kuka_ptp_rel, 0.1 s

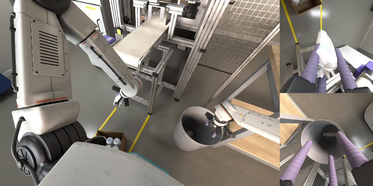R joints 92 46 58 103 49 82 -57, 570 -275 628, 6 -23 -97, -99 -11 -4, 78. L joints 137 31 14 136 -83 -72 -59, 431 355 748, 12 51 -85, -27 85 46, 43. Torso joints 617. Head 29 53. Camera 120 35 1366, 52 29 -80, 48 -88 0

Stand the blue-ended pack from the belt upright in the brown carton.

L: PTP_REL {A1 -1.14, A2 3.58, A3 -1.84, A4 0.39, A5 -3.99, A6 2.77, A7 -3.14}
L: GRIP(41.4)
